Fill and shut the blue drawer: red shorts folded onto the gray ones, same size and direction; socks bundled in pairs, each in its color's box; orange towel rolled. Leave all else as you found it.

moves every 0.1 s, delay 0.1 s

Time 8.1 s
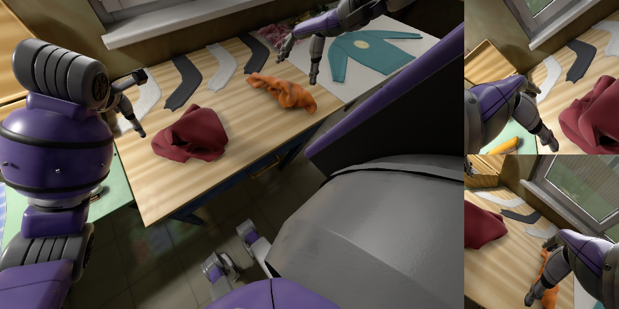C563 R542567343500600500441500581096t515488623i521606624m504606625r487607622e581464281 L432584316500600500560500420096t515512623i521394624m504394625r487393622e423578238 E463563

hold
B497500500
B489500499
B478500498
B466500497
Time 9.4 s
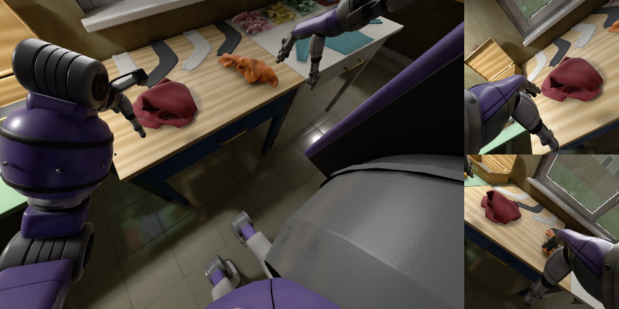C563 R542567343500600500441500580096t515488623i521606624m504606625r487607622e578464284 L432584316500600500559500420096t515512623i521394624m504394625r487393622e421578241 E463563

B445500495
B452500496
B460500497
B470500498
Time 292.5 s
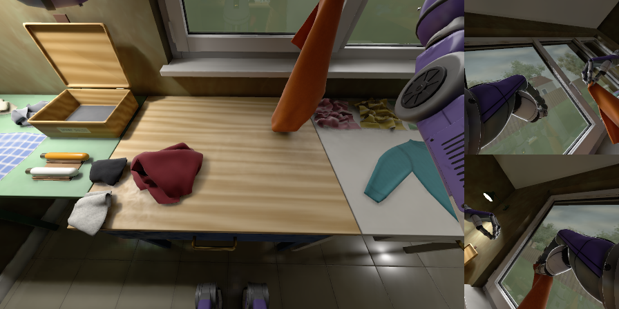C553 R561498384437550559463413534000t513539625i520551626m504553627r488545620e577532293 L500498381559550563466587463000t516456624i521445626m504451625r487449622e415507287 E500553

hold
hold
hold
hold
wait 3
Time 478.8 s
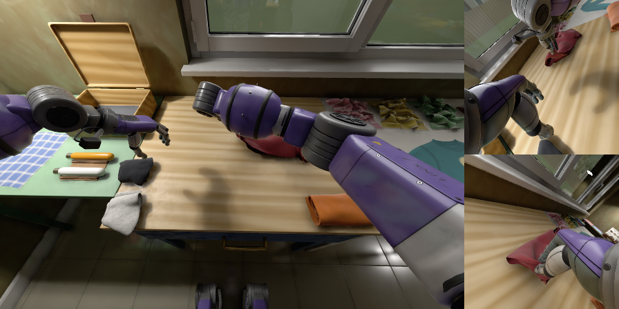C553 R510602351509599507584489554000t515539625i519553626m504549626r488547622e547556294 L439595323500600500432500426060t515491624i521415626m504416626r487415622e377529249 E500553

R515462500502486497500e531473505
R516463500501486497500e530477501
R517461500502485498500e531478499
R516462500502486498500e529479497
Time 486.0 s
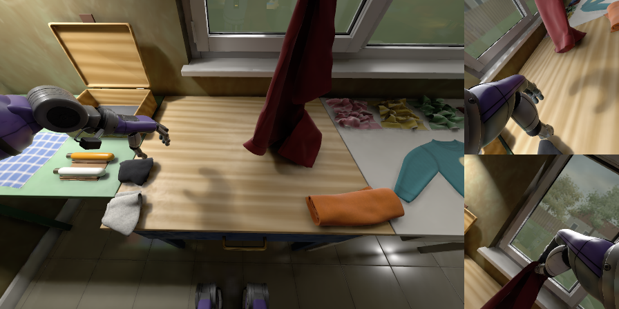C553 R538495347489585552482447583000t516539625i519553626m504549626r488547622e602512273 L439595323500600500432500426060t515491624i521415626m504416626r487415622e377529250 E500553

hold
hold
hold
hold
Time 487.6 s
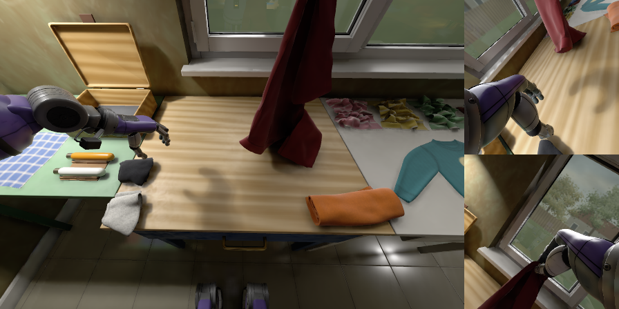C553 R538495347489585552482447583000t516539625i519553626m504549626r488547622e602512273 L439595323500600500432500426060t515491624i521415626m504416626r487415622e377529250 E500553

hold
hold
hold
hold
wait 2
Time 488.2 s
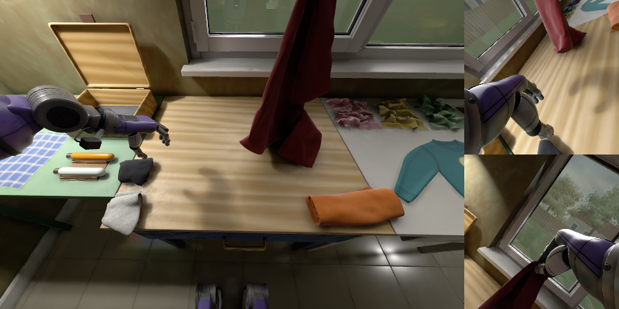C553 R538495347489585552482447583000t516539625i519553626m504549626r488547622e602512273 L439595323500600500432500426060t515491624i521415626m504416626r487415622e377529250 E500553

hold
hold
hold
hold
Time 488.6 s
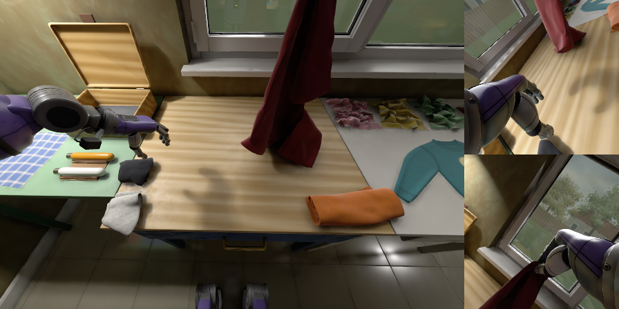C553 R538495347489585552482447583000t516539625i519553626m504549626r488547622e602512273 L439595323500600500432500426060t515491624i521415626m504416626r487415622e377529250 E500553

hold
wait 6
L505495501499497497500t500504500i500496500m500496500r500496500
L512491501498492494500
L518487501498489492500
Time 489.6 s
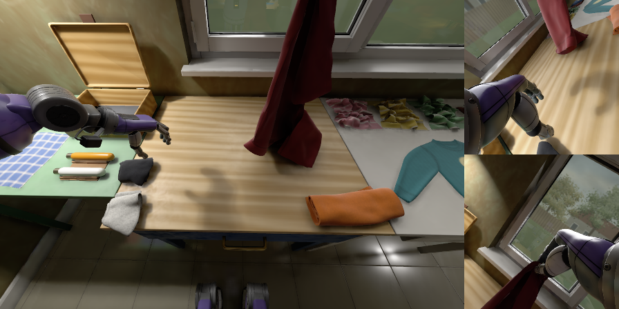C553 R538495347489585552482447583000t516539625i519553626m504549626r488547622e602512273 L441593323503600499435501424064t515493624i521413626m504414626r487413622e377529250 E500553

L521485502498487490500
L523486502497485489500
L524488502497485489500
L526489503497485489500
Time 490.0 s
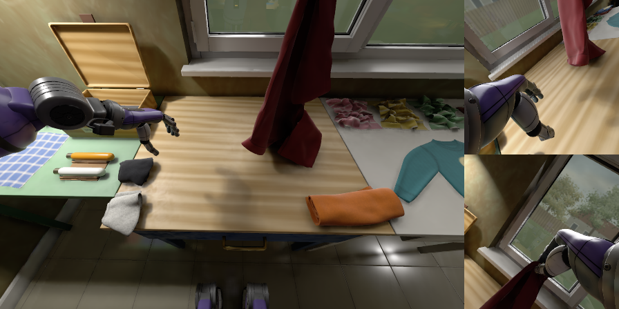C553 R538495347489585552482447583000t516539625i519553626m504549626r488547622e602512273 L451587324518598497453506412067t515494624i521412626m504412626r487411622e378528251 E500553

L526491503497485489500e505499511
L526494503497485489500e506499513
L526497502498485489500
L527499502499486488500
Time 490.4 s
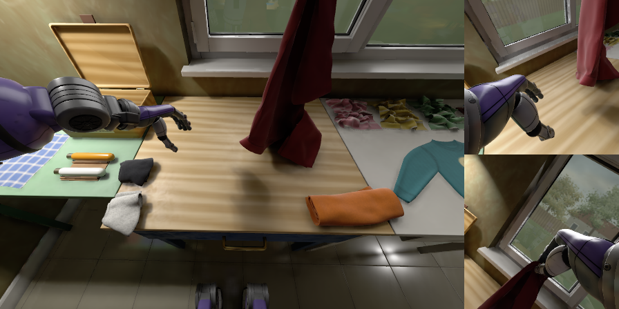C553 R538495347489585552482447583000t516539625i519553626m504549626r488547622e602512273 L463584325534594499475508404067t515494624i521412626m504412626r487411622e380528256 E500553

L529500502501487487500
L529502502502488486500
L530503503502488486500
L531503503502488486500
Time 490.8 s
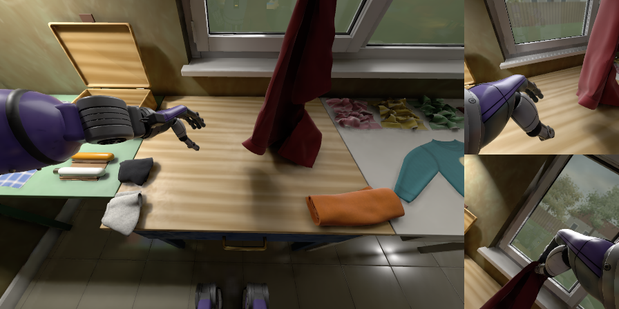C553 R538495347489585552482447583000t516539625i519553626m504549626r488547622e602512273 L476584326551586508496512401067t515494624i521412626m504412626r487411622e384533262 E500553

L532504504503487486500e516524519
L532504504503487486500
L532505505502488486500
L533508506502490487500
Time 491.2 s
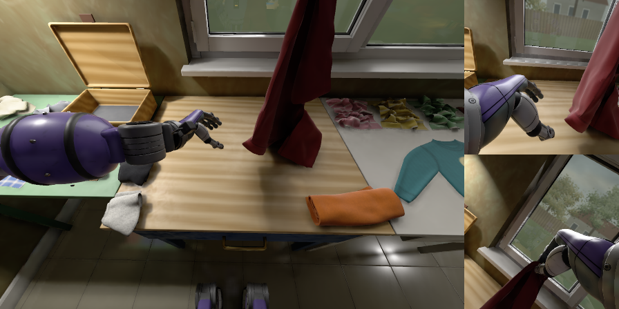C553 R538495347489585552482447583000t516539625i519553626m504549626r488547622e602512273 L491585329565573522517514402067t515494624i521412626m504412626r487411622e391544270 E500553

L532511507502492490500
L527514508501495494500e526523514
L519516507501498498500e520514510
L509511504
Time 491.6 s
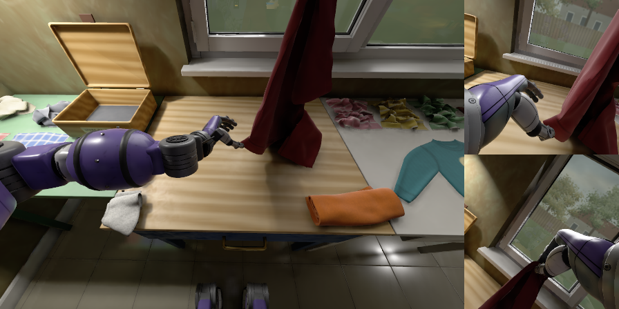C553 R538495347489585552482447583000t516539625i519553626m504549626r488547622e602512273 L503590332571564530528513405067t515494624i521412626m504412626r487411622e402557277 E500553

L503505501
hold
hold
hold
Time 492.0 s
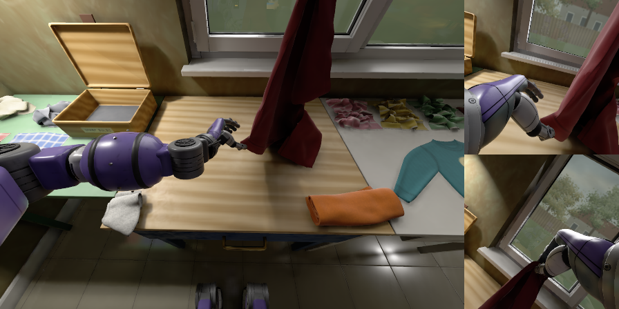C553 R538495347489585552482447583000t516539625i519553626m504549626r488547622e602512274 L505592333571564530528513405067t515494624i521412626m504412626r487411622e405559278 E500553

hold
hold
hold
hold
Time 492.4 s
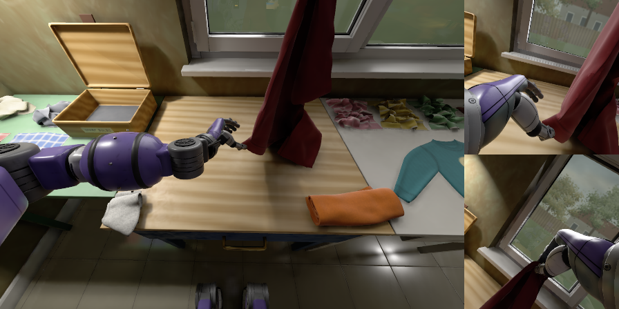C553 R538495347489585552482447583000t516539625i519553626m504549626r488547622e602512273 L505592333571564530528513405067t515494624i521412626m504412626r487411622e405559278 E500553

hold
hold
hold
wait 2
L506505502
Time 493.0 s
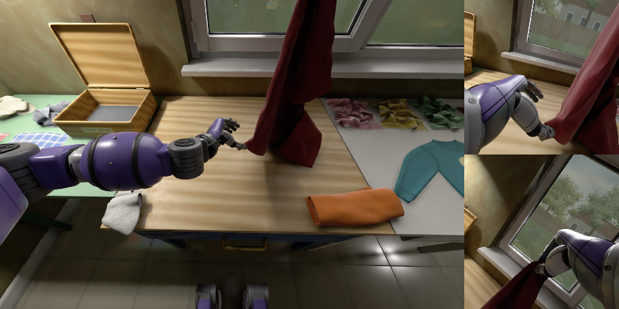C553 R538495347489585552482447583000t516539625i519553626m504549626r488547622e602512273 L505592333571564530528513405067t515494624i521412626m504412626r487411622e405559278 E500553

L511510504
L514512505
L514512505
L514512505
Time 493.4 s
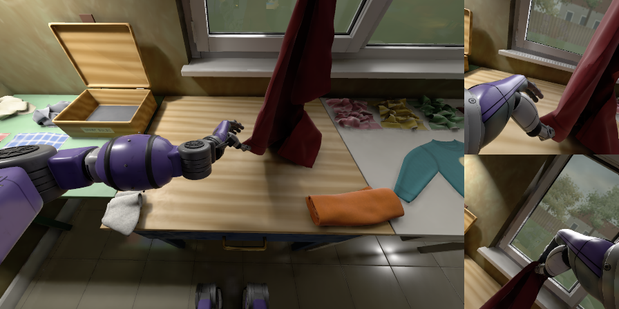C553 R538495347489585552482447583000t516539625i519553626m504549626r488547622e602512273 L510596334571564530528513405067t515494624i521412626m504412626r487411622e409562280 E500553

L512511505
L507507503
hold
hold
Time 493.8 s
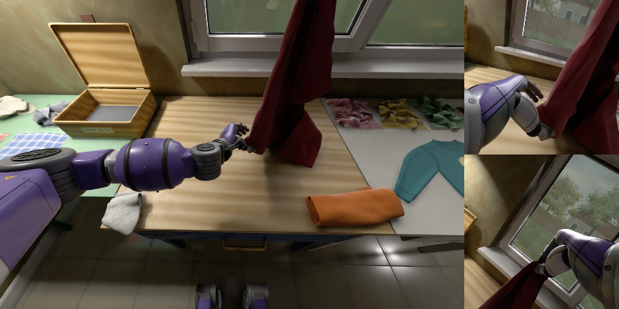C553 R538495347489585552482447583000t516539625i519553626m504549626r488547622e602512273 L514600336571564530528513405067t515494624i521412626m504412626r487411622e414565281 E500553

hold
hold
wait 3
Lt500496500i500502500m500503500r500503500
Lt500495500i500503500m500505500r500505500
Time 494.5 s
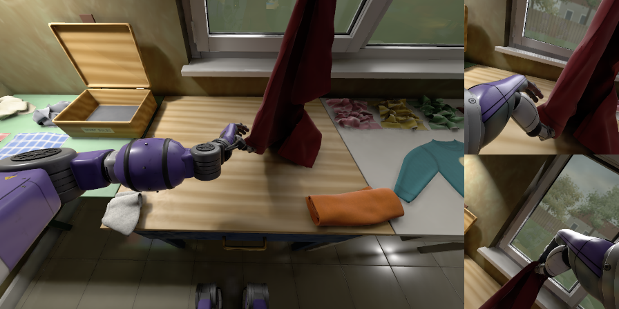C553 R538495347489585552482447583000t516539625i519553626m504549626r488547622e602512273 L514600336571564530528513405067t515494624i521412626m504412626r487411622e414565281 E500553

Lt500495500i500503500m500505500r500505500
Lt500496500i500503500m500505500r500505500
Lt500496500i500504500m500505500r500505500
Lt500496500m500506500r500505500
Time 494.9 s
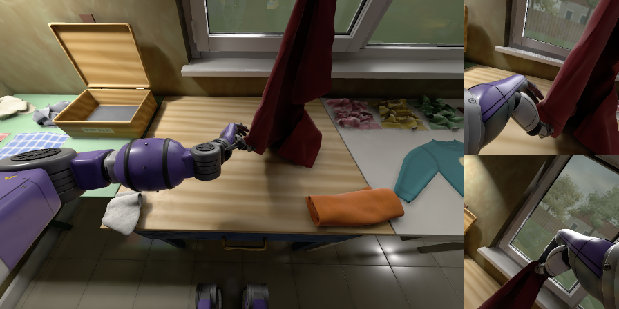C553 R538495347489585552482447583000t516539625i519553626m504549626r488547622e602512273 L514600336571564530528513405056t515488624i521416626m504419626r487418622e414565281 E500553

Lt500496500i500504500m500506500r500505500
Lt500496500i500504500m500506500r500505500
Lt500496500i500505500m500506500r500505500
Lt500496500i500505500m500506500r500505500
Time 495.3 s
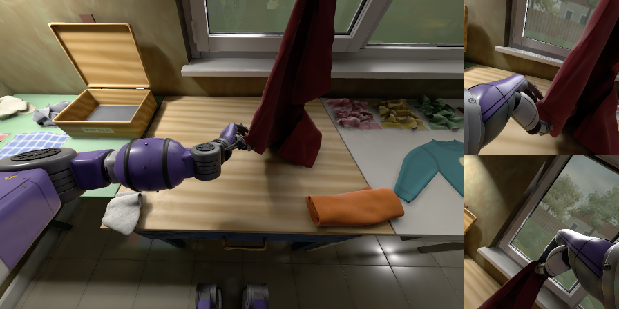C553 R538495347489585552482447583000t516539625i519553626m504549626r488547622e602512273 L514600336571564530528513405045t515484624i521421626m504427626r487424622e414565281 E500553

Lt500496500i500506500m500506500r500505500
Lt500496500i500506500m500506500r500505500
Lt500496500i500506500m500506500r500505500
Lt500495500i500507500m500506500r500505500
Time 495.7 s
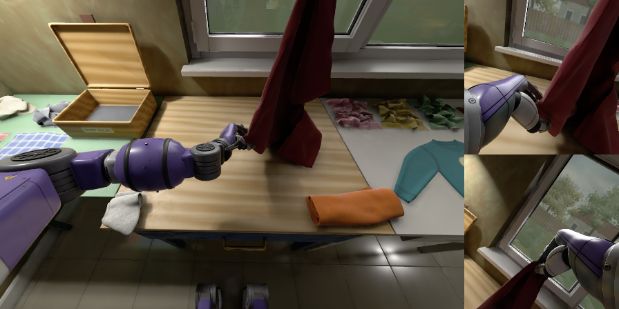C553 R538495347489585552482447583000t516539625i519553626m504549626r488547622e602512273 L514600336571564530528513405033t515479625i521428626m504434626r487431622e414565281 E500553

Lt500495500i500507500m500506500r500505500
Lt500495500i500507500m500506500r500506500
Lt500495500i500507500m500506500r500506500
Lt500495499i500507499m500507499r500506500
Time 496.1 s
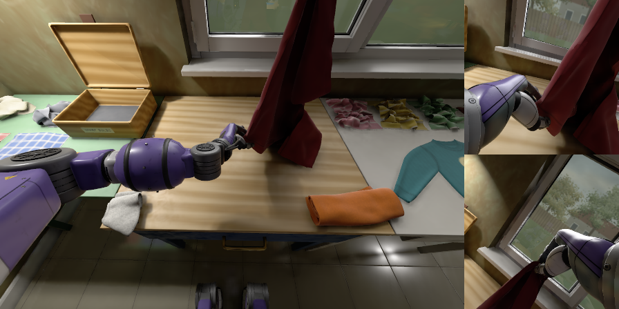C553 R538495347489585552482447583000t516539625i519553626m504549626r488547622e602512273 L514600336571564530528513405019t515473625i521437626m504442626r487438622e414565281 E500553

Lt500495499i500507499m500507499r500506500
Lt500495500i500506500m500506500r500506500
Li500504500m500505500r500506500
Lt500496501i500505500m500504500r500506500
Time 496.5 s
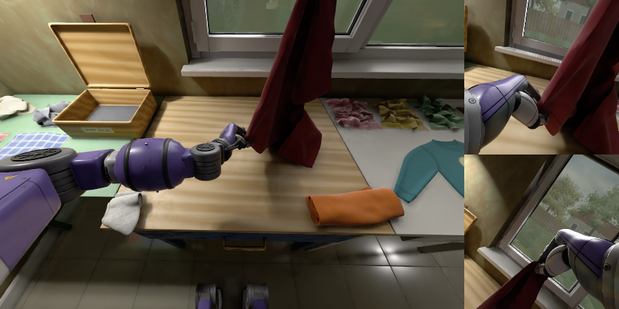C553 R538495347489585552482447583000t516539625i519553626m504549626r488547622e602512273 L514600336571564530528513405005t515467624i521445626m504450626r487445622e414565281 E500553

Lt500495500i500506499r500506500
Lt500494500r500505499
Lt500492499i500505499
Lt500495499i500502500
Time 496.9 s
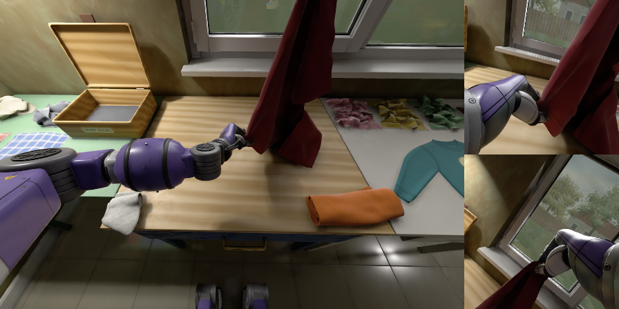C553 R538495347489585552482447583000t516539625i519553626m504549626r488547622e602512273 L514600336571564530528513405000t515465626i521449626m504451627r487452622e414565281 E500553

Lt501487496i499506498m500505498
Lt502479493i498511496m501507496
Lt502475490i498513494m501508495
hold
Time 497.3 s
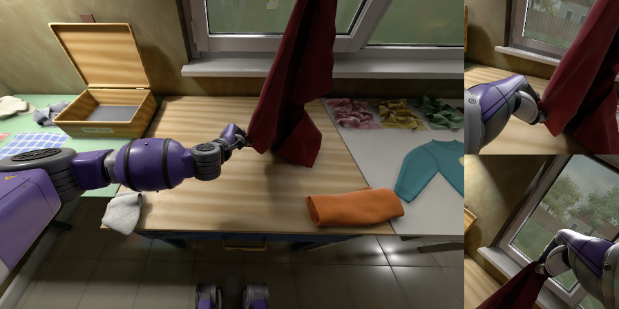C553 R538495347489585552482447583000t516539625i519553626m504549626r488547622e602512273 L514600336571564530528513405000t515464625i521450626m504452626r487453621e414565281 E500553

hold
hold
hold
hold
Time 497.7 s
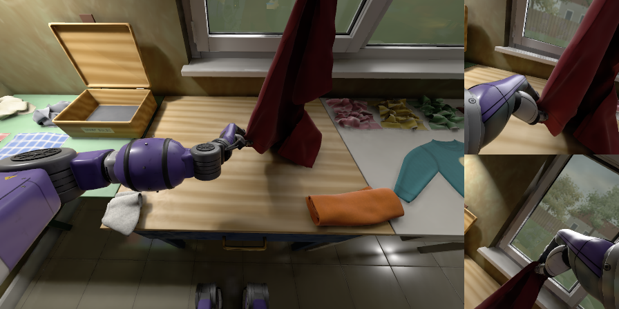C553 R538495347489585552482447583000t516539625i519553626m504549626r488547622e602512273 L514600336571564530528513405000t514463625i520449626m504452626r487453621e414565281 E500553

hold
hold
R502498501 L494494499500500501500e495492502
R504497502500499501500 L486488498500499503500e489486502
R505496502 L480482498500498505500
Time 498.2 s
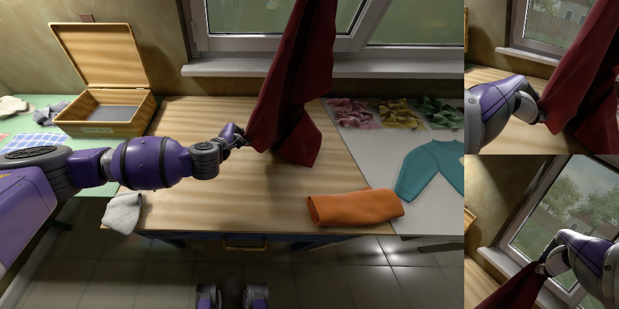C553 R539494347489585552482447583000t516539625i519553626m504549626r488547622e602512273 L512598336570565530528514405000t514463625i520449626m504452626r487453621e413564281 E500553

R507495503 L477477498500498506500
R508494503500500501500 L476475498501499506500
R507495504 L477475498501499506500
R507496504500499501500 L478475498500498507500e486476498
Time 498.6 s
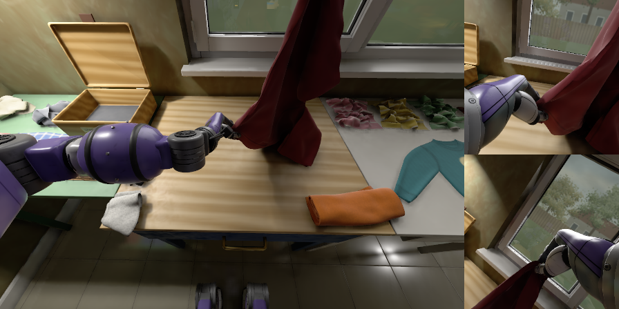C553 R542492348487585552482447583000t516539625i519553626m504549626r488547622e602512273 L502588335563570533529517406000t514463625i520449626m504452626r487453621e406556280 E500553

R507495503 L478474497500498507500e486475497
R508495503 L479474497501499506500e486477495
R507495504 L479473498501499506500
R507495504500499501500 L479472498500498507500
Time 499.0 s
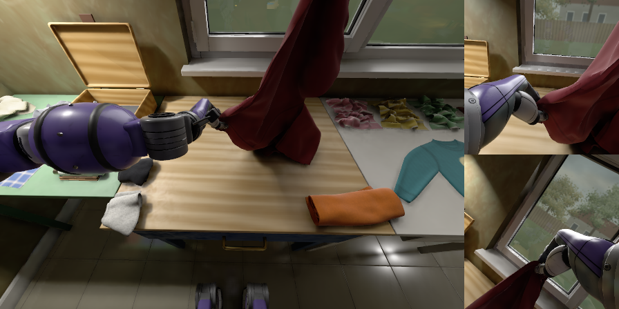C553 R545490350486585551482447583000t516539625i519553626m504549626r488547622e603512272 L492577334555576535530521407000t514463625i520449626m504452626r487453621e400546279 E500553

R507494503 L480472498500498506500
R508495504 L481471498501498506500
R507495504500500501500 L481471498501498506500e491478493
R507495503 L482470498500498506500e491476493
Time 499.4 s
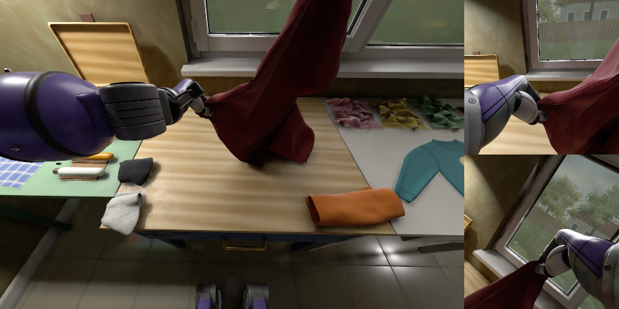C553 R548488352485585551482447583000t516539625i519553626m504549626r488547622e603512272 L483565333547580537531525408000t514463625i520449626m504452626r487453621e395537276 E500553

R508495503 L483470498500499506500
R508495503500499501500 L485469498500499507500
R507495504 L486469499500498507500
R507495504 L488469499501498506500
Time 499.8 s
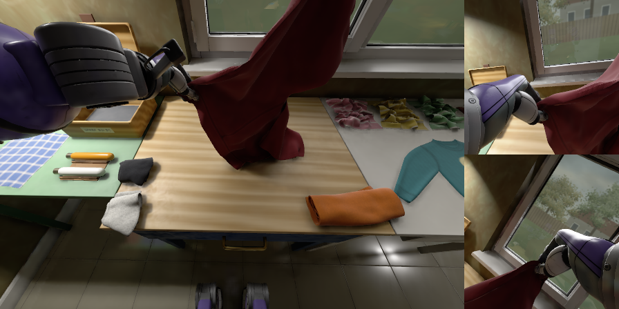C553 R551486353483584551481447583000t516539625i519553626m504549626r488547622e603512272 L475552332538584539530528409000t514463625i520449626m504452626r487453621e391528273 E500553

R507495503 L488467499501498506500
R507495503500500501500 L488466499500498506500e498479496
R507495503 L489466498500499505500e499479496
R507496503500499501500e500497499 L490467499501499505500e501481496
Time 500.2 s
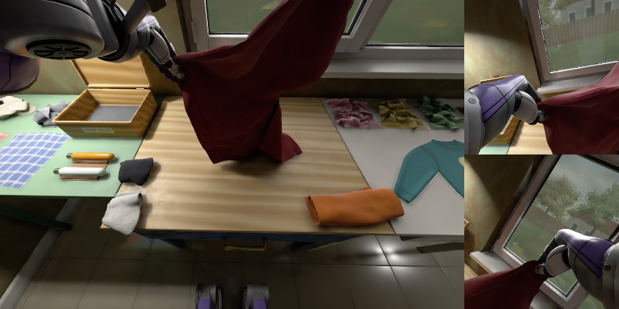C553 R554485355482584551482446582000t516539625i519553626m504549626r488547622e603512272 L470538332530587540530532410000t514463625i520449626m504452626r487453621e391521272 E500553

R507497504e500500499 L491467499501498506500
R507494503e499499500 L493465499501498506500
R506494502 L495464499500498506500
R506496503500500501500 L497465500500498506500
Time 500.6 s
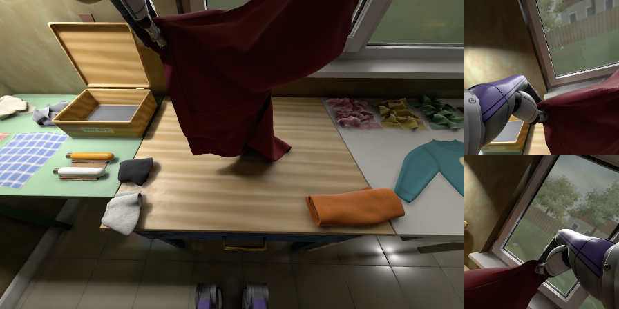C553 R557482356481584550481446582000t516539625i519553626m504549626r488547622e602510272 L466523332521588542529535411000t514463625i520449626m504452626r487453621e392512271 E500553

R507496503 L499466500501499505500
R507496503 L500466500501499505500
R506495503500499500500 L501466500501498505500
R506495503500499501500 L501465500501498506500e514477502
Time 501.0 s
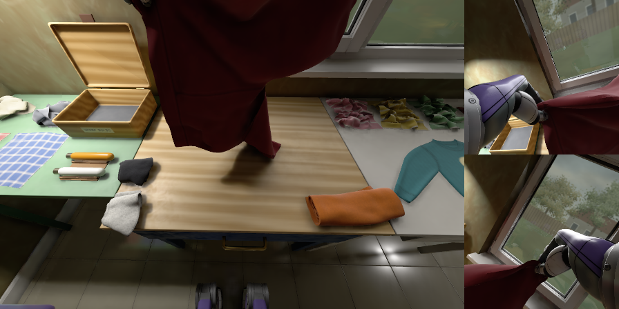C553 R560481358480584550481446582000t516539625i519553626m504549626r488547622e602509272 L465508332513589543528538412000t514463625i520449626m504452626r487453621e397504272 E500553

R506496503 L502466500501499506500e514477500
R507496503 L502464501501499505500e515478500
R506496503 L502465501500498505500
R506495503501499501500 L501465501501498505500
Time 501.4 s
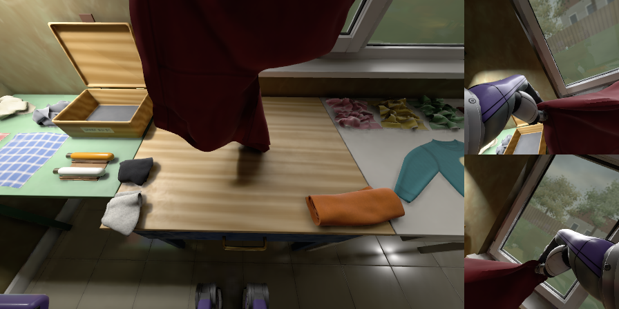C553 R563479359479584550481446582000t516539625i519553626m504549626r488547622e601508273 L465493332505590544527541413000t514463625i520449626m504452626r487453621e403495273 E500553

R506496503 L502466501501499505500
R506497502 L502473501501499504500
R504497502 L501480500501499503500
L500489500
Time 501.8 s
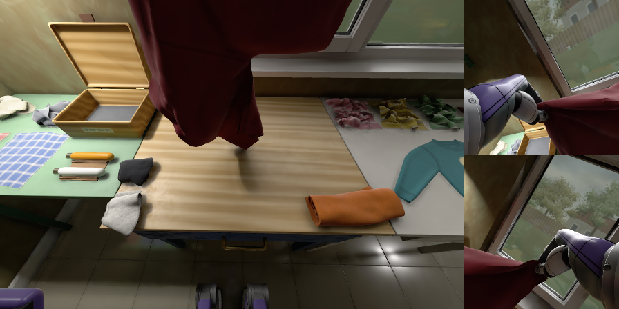C553 R565477360478583550481446582000t516539625i519553626m504549626r488547622e600508273 L466480333498590544526543414000t514463625i520449626m504452626r487453621e410487273 E500553

hold
L500499500
hold
hold
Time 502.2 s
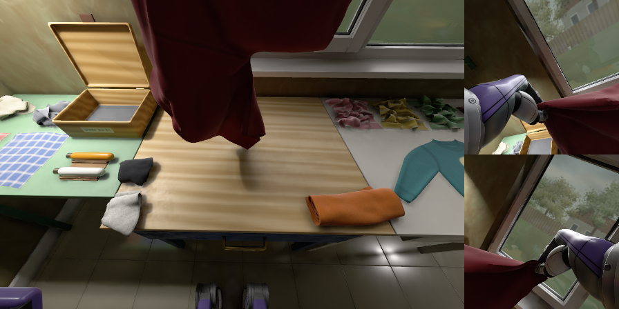C553 R565477360478583550481446582000t516539625i519553626m504549626r488547622e600507273 L466479333497589545526544414000t514463625i520449626m504452626r487453621e411486273 E500553

hold
hold
hold
hold
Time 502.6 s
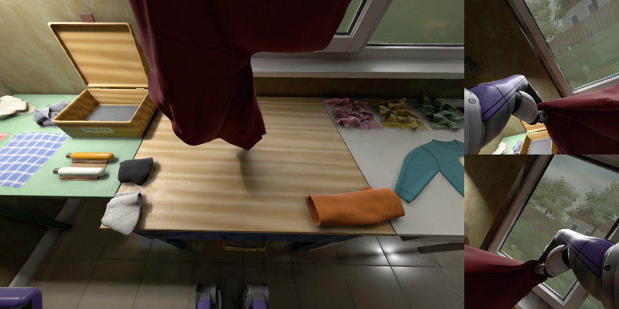C553 R565477360478583550481446582000t516539625i519553626m504549626r488547622e600507273 L466479333497589545526544414000t514463625i520449626m504452626r487453621e411486273 E500553

hold
hold
hold
hold
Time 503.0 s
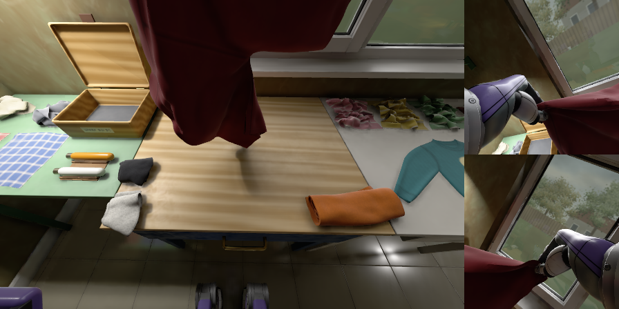C553 R565477360478583550481446582000t516539625i519553626m504549626r488547622e600508273 L466479333497589545526544414000t514463625i520449626m504452626r487453621e411486273 E500553

hold
hold
hold
hold
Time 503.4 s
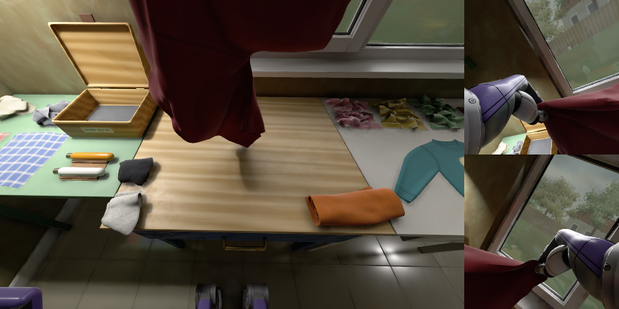C553 R565477360478583550481446582000t516539625i519553626m504549626r488547622e600508273 L466479333497589545526544414000t514463625i520449626m504452626r487453621e411486273 E500553

hold
hold
hold
hold
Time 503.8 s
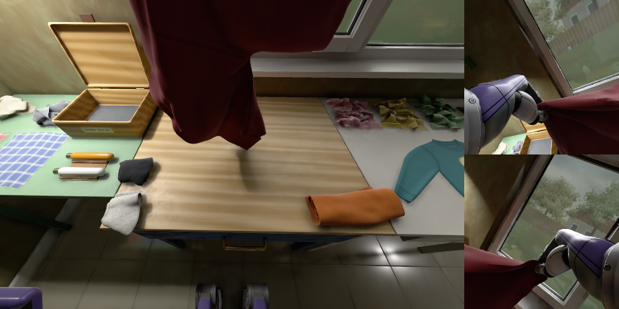C553 R565477360478583550481446582000t516539625i519553626m504549626r488547622e600508273 L466479333497589545526544414000t514463625i520449626m504452626r487453621e411486273 E500553

hold
hold
hold
hold
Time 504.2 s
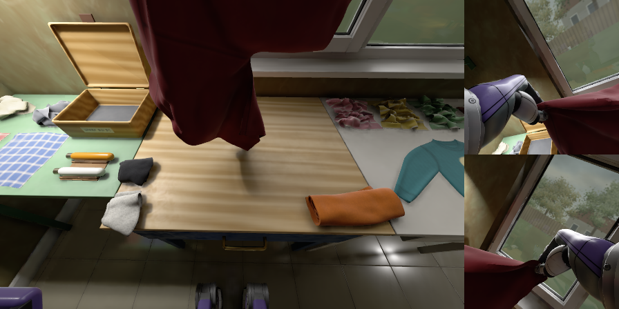C553 R565477360478583550481446582000t516539625i519553626m504549626r488547622e600508273 L466479333497589545526544414000t514463625i520449626m504452626r487453621e411486273 E500553

hold
hold
hold
hold
